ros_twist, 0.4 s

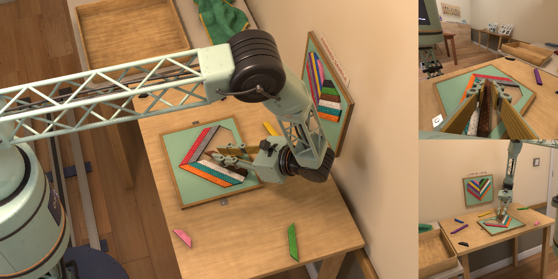R 651 85 873, -62 63 -47, 72 70 0, 19. Camera 363 -850 2343, 15 56 -82, 95 -30 -3

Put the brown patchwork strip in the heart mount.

twist: {linear: {x: -0.002, y: -0.006, z: -0.040}, angular: {x: 0.00, y: 0.00, z: 0.00}}
gripper: {position: 0.000}
